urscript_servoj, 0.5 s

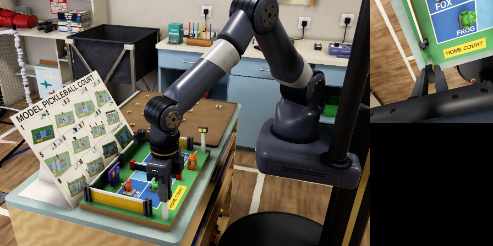R joints -56 52 68 1 60 57, 366 452 103, -1 0 -100, -4 -100 0, 15. Torso joints 441. Base. Camera 120 1118 656, 25 -86 -44, -96 -29 1
servoj([-0.9716, 0.9106, 1.1903, 0.0093, 1.0390, 1.0025])
rq_move(220)
set_torso([0.441])
set_base([0.000, 0.000, 0.0000])

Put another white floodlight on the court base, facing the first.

servoj([-0.9720, 0.9165, 1.1898, 0.0082, 1.0350, 1.0029])
rq_move(185)
set_base([0.000, 0.000, -0.0001])
